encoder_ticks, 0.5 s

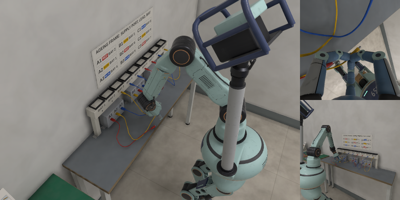R joints -17 31 121 128 -43 33, 380 -10 70, 1 -53 -85, -87 -42 25, 1, tips 0 -7 133, 6 4 130, -7 7 133. Torso joints 278. Base. Camera -101 924 1178, 36 -63 -69, -87 -49 0
1857,2400,3424,3505,1556,2424,1,0,-7,133,6,4,130,-7,7,133,278,0,0,2048

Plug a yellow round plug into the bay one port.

1745,2317,3430,3409,1550,2263,0,0,6,123,-5,-3,121,9,-5,118,278,0,0,2048
